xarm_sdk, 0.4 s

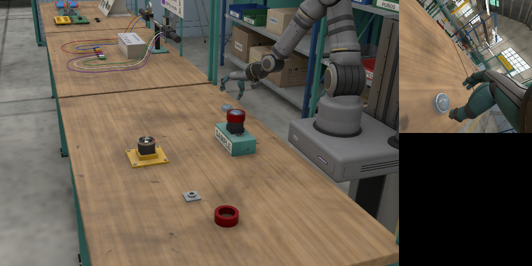R 257 -397 74, 9 -35 -93, 63 -70 32, 58, tips 13 4 105, 20 74 105, 5 75 105. Base. Camera 887 1089 653, -29 -86 -42, -95 32 2
arm.set_servo_cartesian([257.3, -396.8, 73.8, 161.0, 9.1, 38.8])
arm.set_gripper_position(606)
arm.move_thumb(12.8, 4.5, 104.6)
arm.move_index(20.1, 74.4, 105.2)
arm.move_middle(5.0, 74.8, 105.5)
base.move(0.0, 0.0, 0.0)

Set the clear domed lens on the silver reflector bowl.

arm.set_servo_cartesian([266.2, -404.2, 42.7, 176.7, 1.5, 39.7])
arm.set_gripper_position(604)
arm.move_thumb(12.8, 4.8, 104.6)
arm.move_index(20.1, 74.6, 105.2)
arm.move_middle(5.0, 74.7, 105.5)
base.move(0.1, -0.1, 0.0)
